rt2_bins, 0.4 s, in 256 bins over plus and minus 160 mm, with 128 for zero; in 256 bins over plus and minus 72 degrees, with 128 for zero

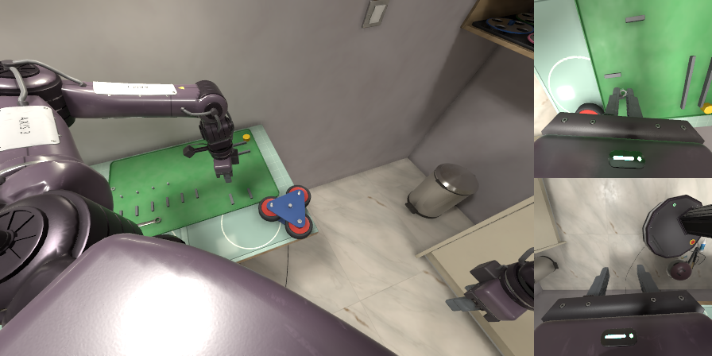R 371 -289 974, 0 1 -100, -82 57 0, 50. L 412 358 907, 0 0 -100, 79 62 0, 12. Base. Head 30 54. Camera 118 37 1475, 51 29 -81, 50 -87 0

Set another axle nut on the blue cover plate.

0 128 128 128 128 128 128 139 159 60 130 128 128 169 254 128 128 128 128 128
